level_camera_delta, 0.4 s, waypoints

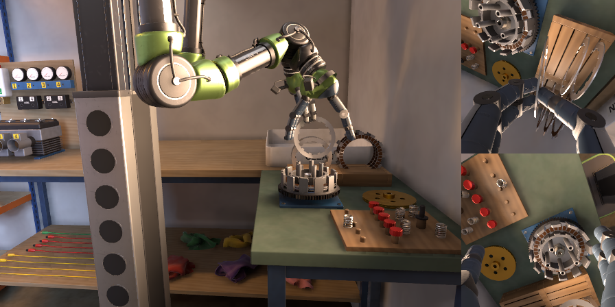R 209 124 801, -1 99 -11, -89 4 45, 126, tips 0 -75 146, 12 74 147, -12 74 147. L 237 108 1034, 27 92 -30, -4 32 95, 0, tips 0 6 144, 12 -6 146, -12 -7 146. Base. Camera 1167, -1 20 98, 100 3 0

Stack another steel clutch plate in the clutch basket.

R500500500500500500500t500500500i500500500m500500500 L472492464453472483500t500478486i500520489m500521489
